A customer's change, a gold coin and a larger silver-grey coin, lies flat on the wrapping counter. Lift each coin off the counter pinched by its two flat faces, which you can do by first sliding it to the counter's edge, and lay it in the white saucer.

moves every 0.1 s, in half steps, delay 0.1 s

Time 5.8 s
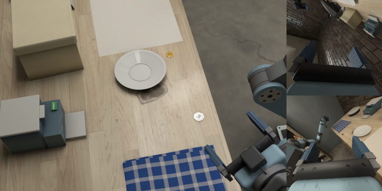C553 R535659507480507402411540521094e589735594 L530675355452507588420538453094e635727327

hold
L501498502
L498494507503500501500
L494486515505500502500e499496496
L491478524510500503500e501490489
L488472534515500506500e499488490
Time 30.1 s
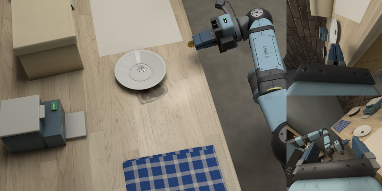C553 R535659507480507402411540521094e589735594 L520713453405527486527596504001e569698360

L439478470507500464500
L434484468507500464500
L429496467506500462500e497472484
L429506465504502463500e495474491
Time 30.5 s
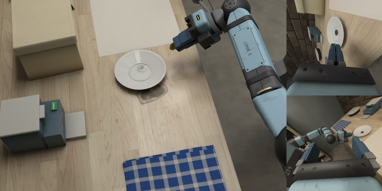C553 R535659507480507402411540521094e588735594 L506709446417554487553584509001e568693355

L429518465505502465500e496484495
L434528468507500464500e493490505
L445528475505500471500
L460526482503500478500
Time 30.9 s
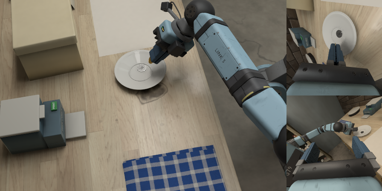C553 R535659507480507402411540521094e589735594 L490714439435575490574566511001e567689354

L476520487503500484500
L487514492501500491500
L494506496501500496500
hold
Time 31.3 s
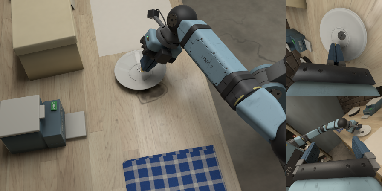C553 R535659507480507402411540521094e588735594 L486718436443582492581557512001e566689356

L500500500
hold
L498502501
L496512499
L494524500
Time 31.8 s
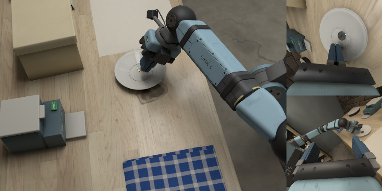C553 R535659507480507402411540521094e588735594 L485718436443582492581557512001e566689356

L494526500
L496518501
L498510501
L500504500500500500513
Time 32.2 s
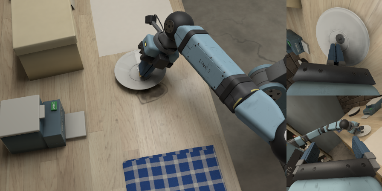C553 R535659507480507402411540521094e588735594 L484723436443582492581557512001e566691357

hold
hold
hold
hold
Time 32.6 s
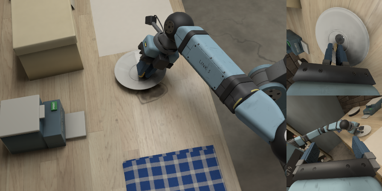C553 R535659507480507402411540521094e588735594 L484723436443582492581557512014e566691357

hold
L509496501
L520490502500500500516
L528470501500500494500
L534452499502500487540
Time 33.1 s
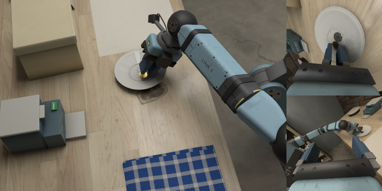C553 R535659507480507402411540521094e588735594 L487721436444582492582557512026e567691356

L544438493503500484540
L556434485502500482540
L564436478502500482524e508468468
L565444475502500482500
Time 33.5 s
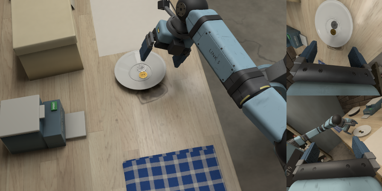C553 R535659507480507402411540521094e588735594 L498708434454589493588546513094e567686352

L554456479502500487500
L539472484501500491500
L520486491500500494500
L507496495
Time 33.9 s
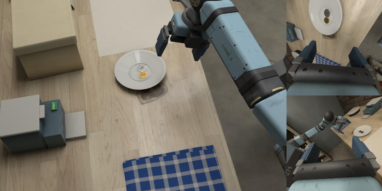C553 R535659507480507402411540521094e589735594 L509699430462592495591538513094e570682346

hold
hold
hold
hold
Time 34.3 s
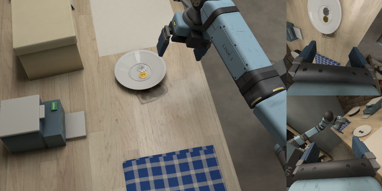C553 R535659507480507402411540521094e589735594 L509699430463593494592537513094e570681346

hold
hold
hold
hold
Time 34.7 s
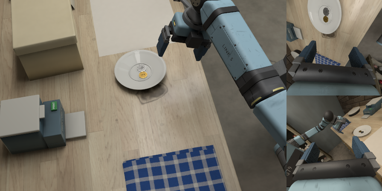C553 R535659507480507402411540521094e589735594 L509699430463593494592537513094e570681346

done
